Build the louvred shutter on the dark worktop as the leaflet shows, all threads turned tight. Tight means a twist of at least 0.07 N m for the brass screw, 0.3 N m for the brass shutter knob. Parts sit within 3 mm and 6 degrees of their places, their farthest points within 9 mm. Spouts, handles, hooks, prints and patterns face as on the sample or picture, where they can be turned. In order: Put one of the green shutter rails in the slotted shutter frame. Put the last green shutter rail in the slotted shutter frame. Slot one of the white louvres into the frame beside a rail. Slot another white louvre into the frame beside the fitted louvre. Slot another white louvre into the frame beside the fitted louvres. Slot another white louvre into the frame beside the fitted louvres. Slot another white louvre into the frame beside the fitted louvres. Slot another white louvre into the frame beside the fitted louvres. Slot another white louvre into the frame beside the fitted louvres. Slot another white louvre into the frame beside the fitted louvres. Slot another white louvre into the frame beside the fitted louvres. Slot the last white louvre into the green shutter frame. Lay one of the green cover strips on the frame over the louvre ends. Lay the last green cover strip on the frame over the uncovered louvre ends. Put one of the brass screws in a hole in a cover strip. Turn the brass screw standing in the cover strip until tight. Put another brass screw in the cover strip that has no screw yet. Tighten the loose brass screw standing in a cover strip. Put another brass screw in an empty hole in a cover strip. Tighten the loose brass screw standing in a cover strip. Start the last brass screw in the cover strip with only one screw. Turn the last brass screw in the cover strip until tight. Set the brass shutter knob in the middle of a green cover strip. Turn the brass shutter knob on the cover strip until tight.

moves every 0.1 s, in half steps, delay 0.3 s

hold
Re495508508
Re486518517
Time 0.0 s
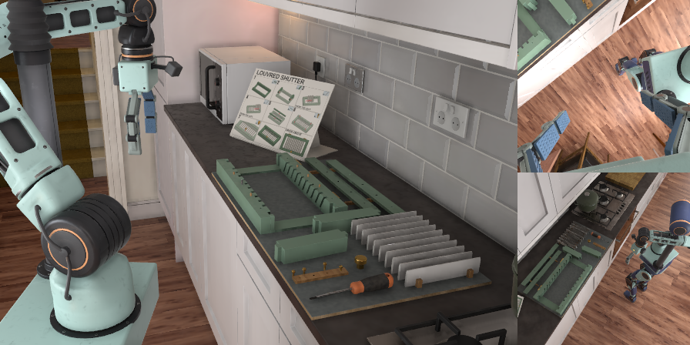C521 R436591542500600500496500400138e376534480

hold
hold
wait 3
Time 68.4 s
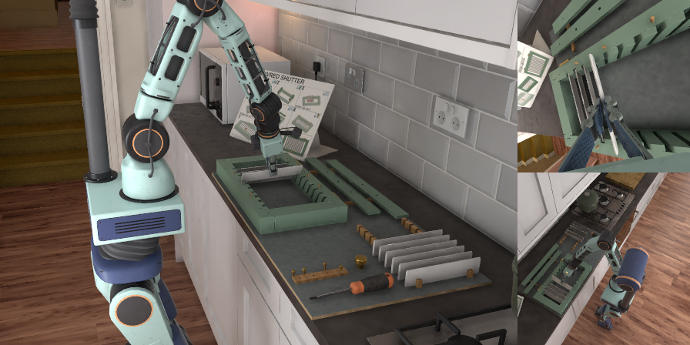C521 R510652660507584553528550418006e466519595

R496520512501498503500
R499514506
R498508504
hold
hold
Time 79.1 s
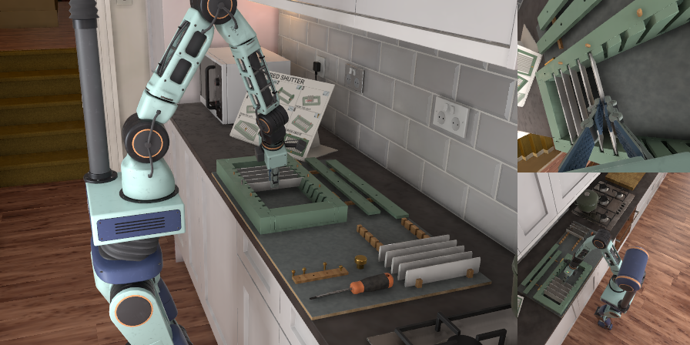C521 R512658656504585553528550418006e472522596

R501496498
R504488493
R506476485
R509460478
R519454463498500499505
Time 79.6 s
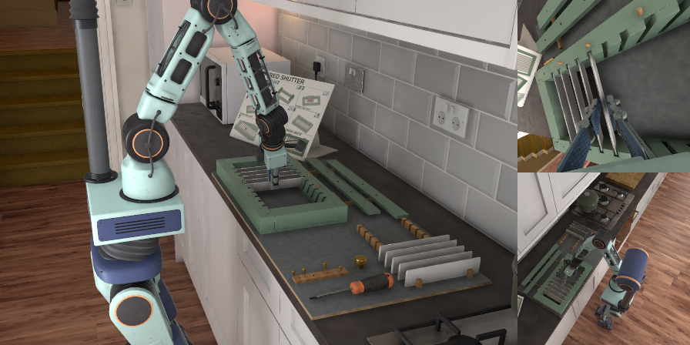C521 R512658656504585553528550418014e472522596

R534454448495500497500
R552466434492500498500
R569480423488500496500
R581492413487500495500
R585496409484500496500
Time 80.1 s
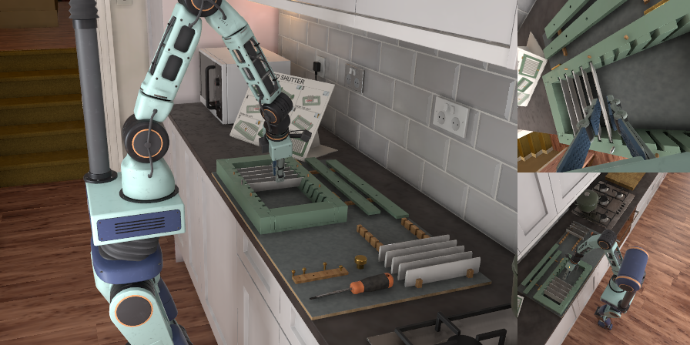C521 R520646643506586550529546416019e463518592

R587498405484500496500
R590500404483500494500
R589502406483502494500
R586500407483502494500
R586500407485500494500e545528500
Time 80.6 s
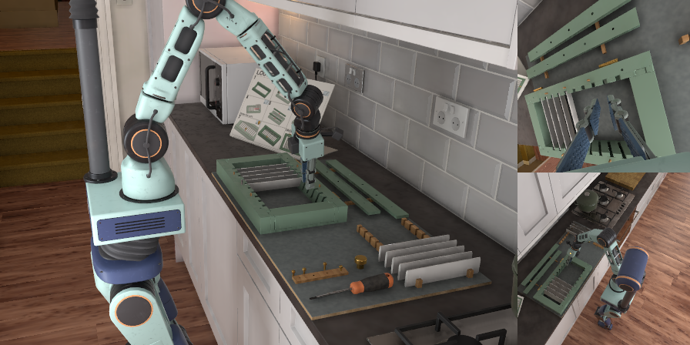C521 R541645621509592539530535411019e472521589

R590498404483500494500
R589500406483500494500
R589500406483500494500
R590500404483500494500
R589498406483502494500
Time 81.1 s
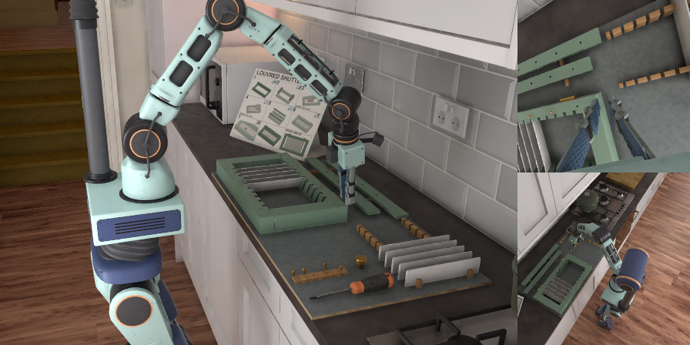C521 R565645595514596524531519407019e485530588

R584502411486502493500
R574510421488500494500
R560518436488500494500
R542522458491500495500
R522522480
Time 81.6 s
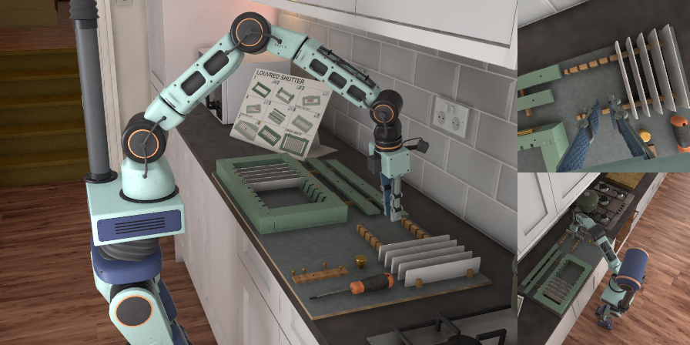C521 R589645570518598511532505405019e500544583

R509520491
R501514498
R499504502
hold
hold
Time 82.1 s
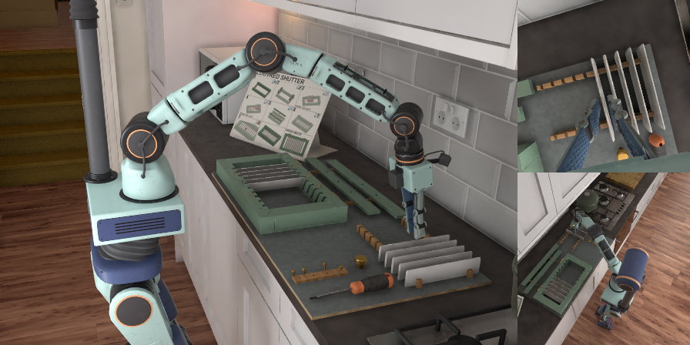C521 R597651561520598506532499405019e505550581

hold
R500504500
R500510500
R501518503
R501522503
R501526503502500501500
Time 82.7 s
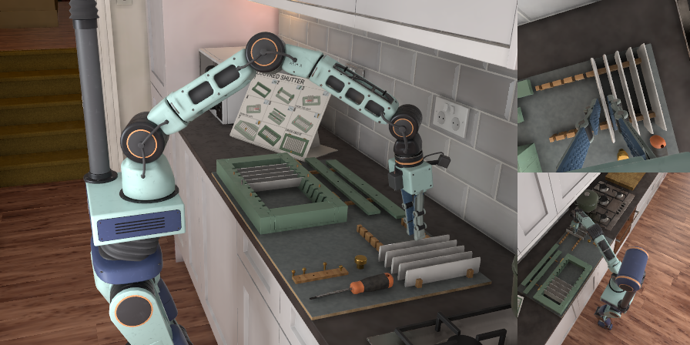C521 R596652561520598506532499405019e505550581

R502526501
R502520501
R501510503500500500481
R499504502
hold
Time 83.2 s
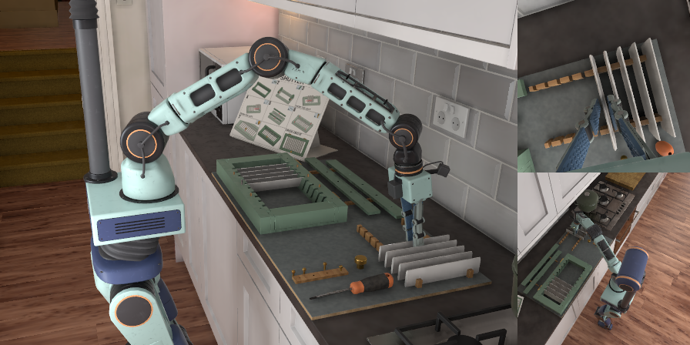C521 R597658562520598507532500405019e507553580

hold
hold
hold
hold
R500492500
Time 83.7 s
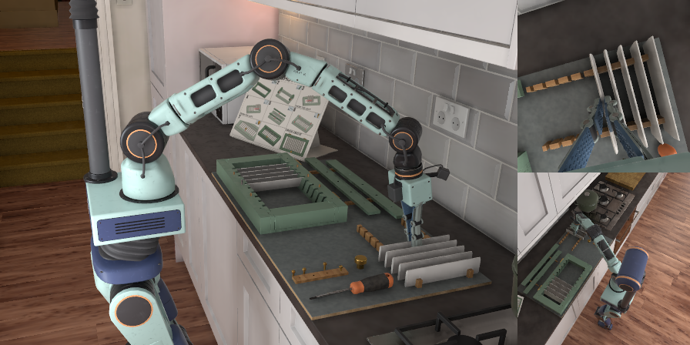C521 R597659562520598506532500405006e507553580

R500480500
R500458500
R499442502
R490434511502500501500
R477436522506500501500e473462513
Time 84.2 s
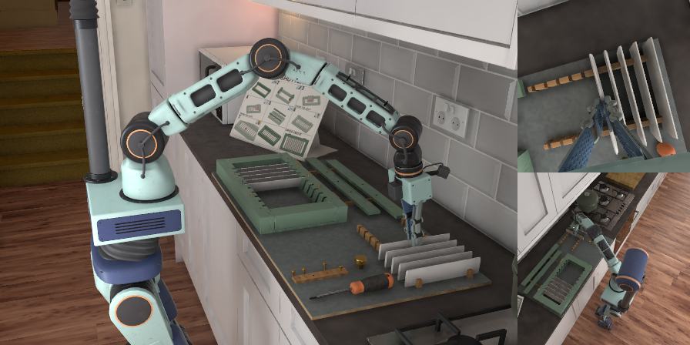C521 R597656562520598507532500405006e505551580

R457450541510502503500e461452518
R438470560512502504500
R423488575513500505500
R411496585516498504500
R407500589518500505500
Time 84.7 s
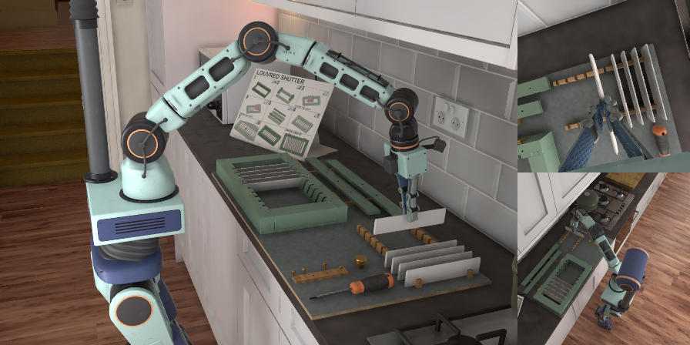C521 R590640569519597511531505405006e496539584

R408500588517500506500
R410502588519500507500
R409502590520500506500
R410500587518500505500
R408500588518500505500
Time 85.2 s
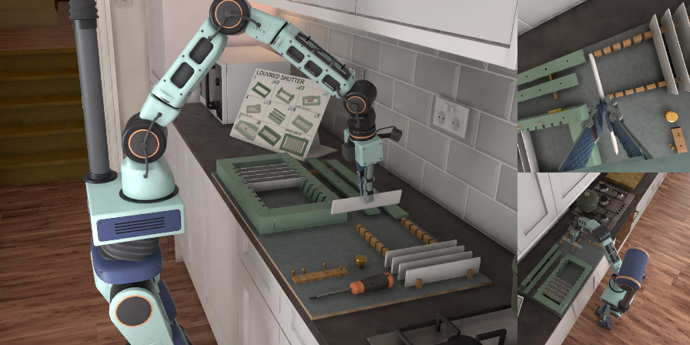C521 R565640592516595526531520407006e479525587

R407500589518500505500
R410500588518500505500
R412500588518498505500
R414502584518498505500
R422508577515500506500
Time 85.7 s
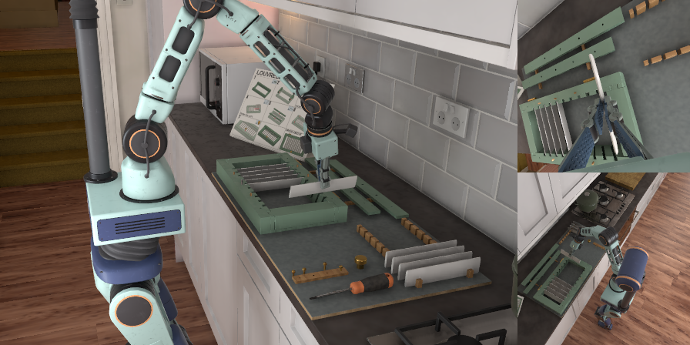C521 R540640616513590541529536411006e464518587

R438514565512500504500
R457518548508500502500
R475520532
R488516519
R497512510
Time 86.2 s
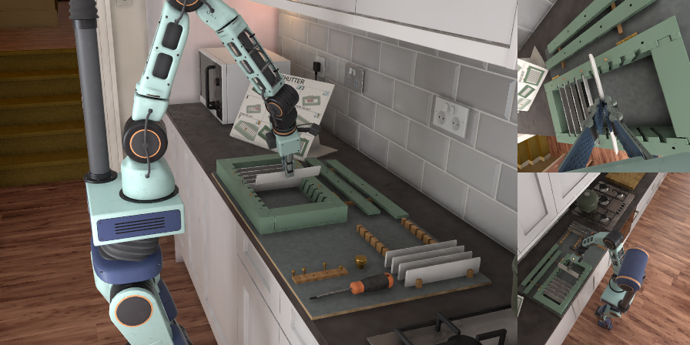C521 R519642637510584553528548417006e458515588

R498506504502500501500
hold
hold
hold
R501502503500498500500
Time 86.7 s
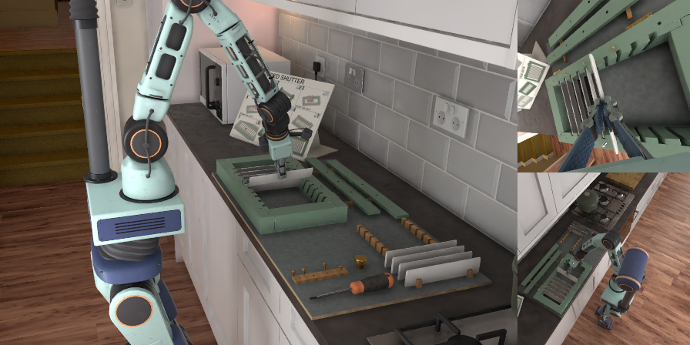C521 R517645641510584554527550418006e460516589

R502506505
R499510506
R497512505
R497512505
R497510505
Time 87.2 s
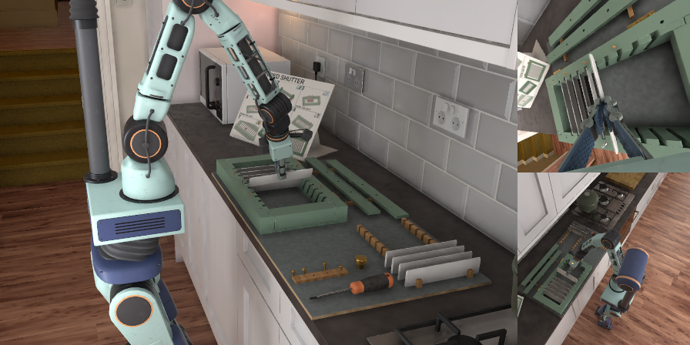C521 R517647642509584554528550418006e461517589

R496512507499500502500
R495516509
R498522513498498504500e521510515
R498528517498496504500e528514519
R498530517498496504500
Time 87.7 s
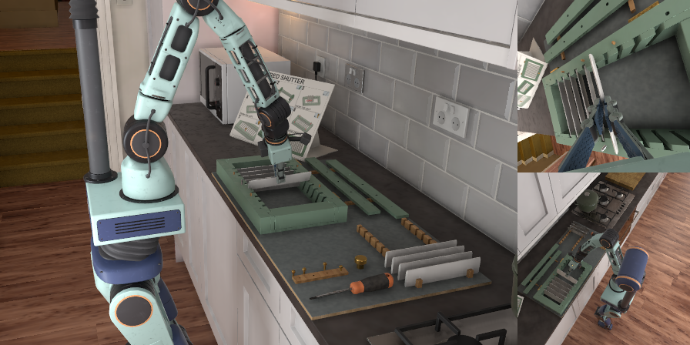C521 R516650643509584554528550418006e464518590

R497528514498498504500
R496522512499498502500
R498514508
R499506502
R500502500
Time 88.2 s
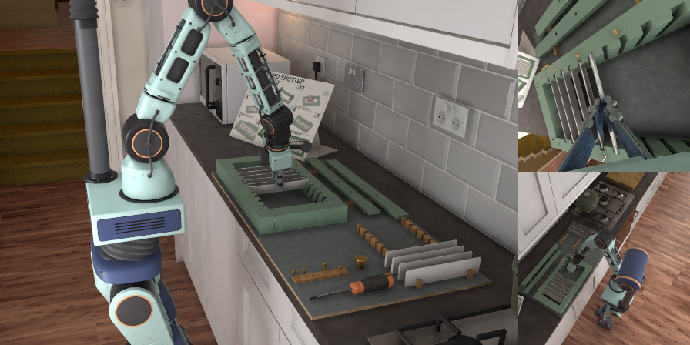C521 R515658648504585552528549418006e472522594

hold
hold
R500502500500500500510
R500502500500500500508
hold
hold
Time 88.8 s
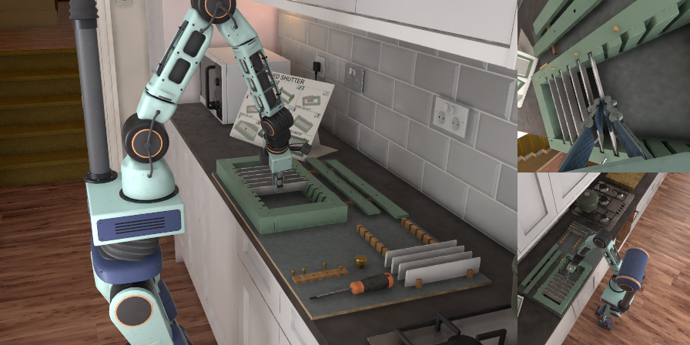C521 R515658648504585553528550418008e473522594

R501496498
R503488495
R505476487
R509462478
R518456464498500499505
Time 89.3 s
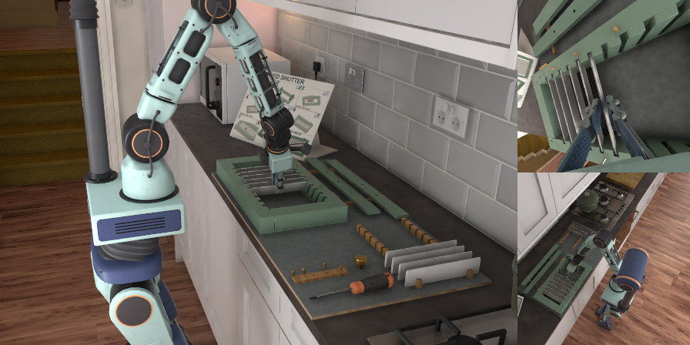C521 R515657647504585553528550418014e472522594

R533454449496500498500
R552464434493500496500
R568480420488500496500
R581492413486500497500
R585498409486500497500
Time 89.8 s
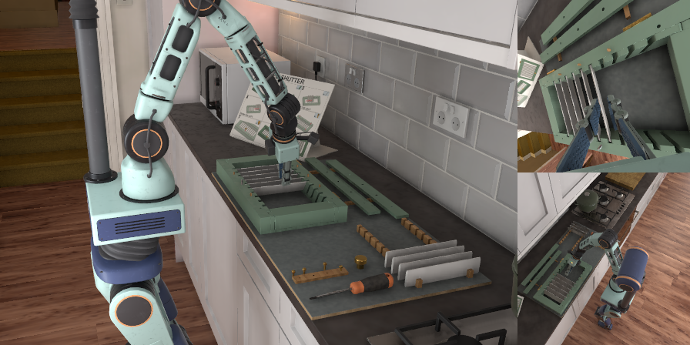C521 R523646636506586550529547416019e464518590

R587500405485500494500
R588502408485500494500
R588500408483500494500
R589500406483500494500
R590500404483502494500
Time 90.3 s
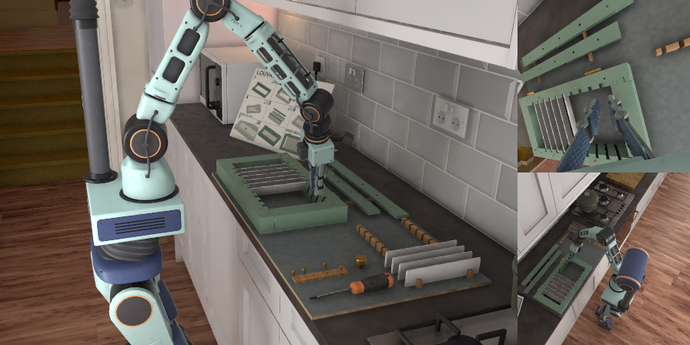C521 R548645608509593537531533411019e474523588

R589500406485502494500e551536497
R589500406485500494500
R588500408483500494500
R589500406484500492500
R588500408484500492500
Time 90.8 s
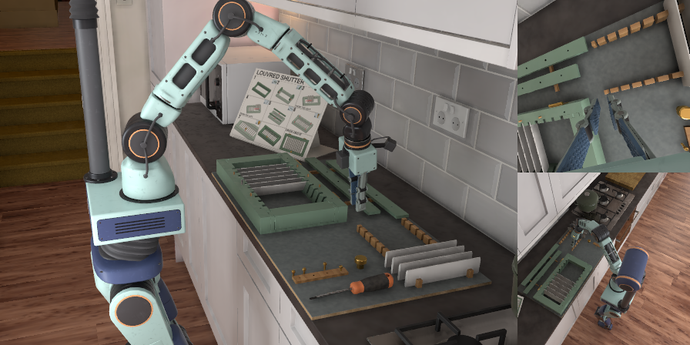C521 R570645585513596524532519407019e489532586

R583504412485500494500
R576510422488502494500
R559518438489500495500
R540524458491500495500
R523524478
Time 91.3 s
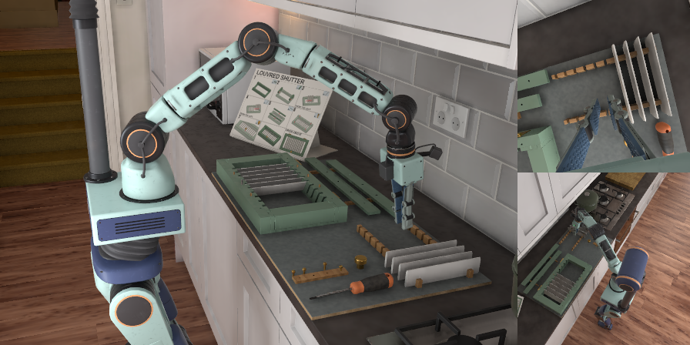C521 R593646561517598511532505405019e503548579

R508518493
R501512498
hold
hold
hold
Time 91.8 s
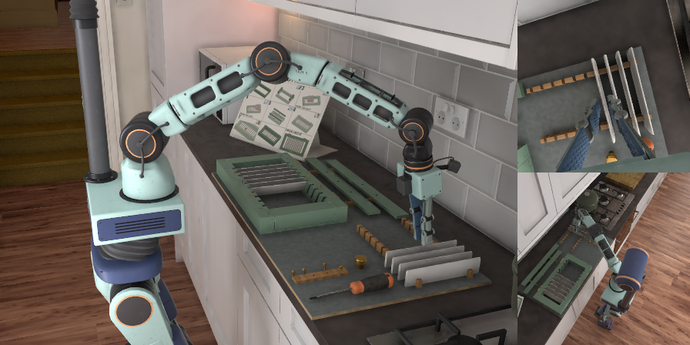C521 R599651554519598507532501405019e507555577

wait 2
R501504503
R501508503
R501516503
R500520500
R500524500
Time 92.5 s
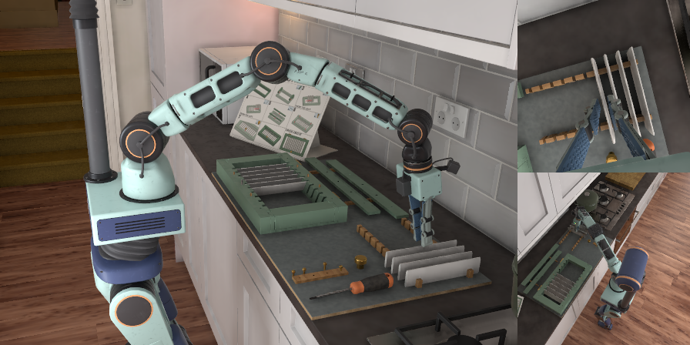C521 R599652555519598507532501405019e508555577

R499524502501502498500
R499518502
R499510502500500500481
hold
R502502501
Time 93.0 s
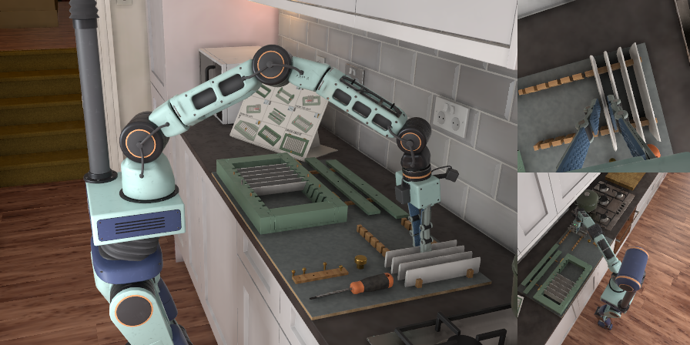C521 R599658555520598507531501405019e508556577

hold
hold
hold
R500498500
R500488500
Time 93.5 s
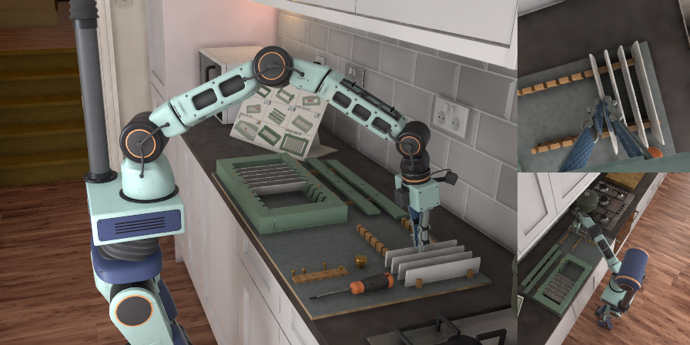C521 R599659555520598507532501405006e509557577

R500476500
R498454499
R496436503
R485430517502500501500e477462515
R467438533506500501500e468452519
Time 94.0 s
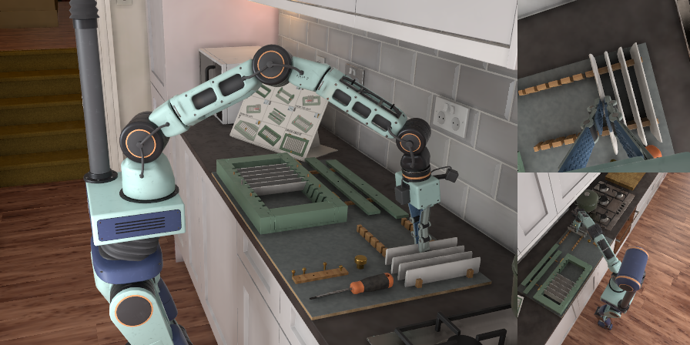C521 R599655555520598507532501405006e507554577

R443458554512500504500
R422476572515500506500
R410492587516500504500
R402500594518500505500
R399502596520500506500
